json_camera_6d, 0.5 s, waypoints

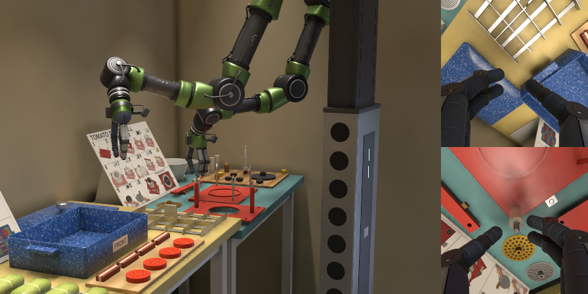R -88 88 2125, -1 99 14, 60 12 -79, 31, tips 0 -24 145, 12 24 147, -12 24 147. L -283 16 1672, 0 99 16, 36 15 -92, 27, tips 0 23 145, 12 -21 147, -12 -21 147. Base. Camera 536, 0 -99 -16
{"right": {"position": [-0.088, 0.088, 2.125], "rotation": [0.797, -0.077, 0.600, 0.604, 0.123, -0.787], "gripper": 0.031, "thumb": [0.000, -0.024, 0.145], "index": [0.012, 0.024, 0.147], "middle": [-0.012, 0.024, 0.147]}, "left": {"position": [-0.283, 0.016, 1.672], "rotation": [0.931, -0.055, 0.360, 0.364, 0.148, -0.919], "gripper": 0.027, "thumb": [0.000, 0.023, 0.145], "index": [0.012, -0.021, 0.147], "middle": [-0.012, -0.021, 0.147]}, "base": [0.000, 0.000, 0.000]}

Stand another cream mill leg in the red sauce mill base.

{"right": {"position": [-0.078, 0.039, 2.264], "rotation": [0.797, -0.081, 0.599, 0.604, 0.121, -0.788], "gripper": 0.032, "thumb": [0.000, -0.025, 0.145], "index": [0.012, 0.024, 0.147], "middle": [-0.012, 0.024, 0.147]}, "left": {"position": [-0.283, 0.017, 1.672], "rotation": [0.931, -0.055, 0.360, 0.364, 0.148, -0.919], "gripper": 0.027, "thumb": [0.000, 0.022, 0.146], "index": [0.012, -0.021, 0.147], "middle": [-0.012, -0.021, 0.147]}, "base": [0.000, 0.000, 0.000]}
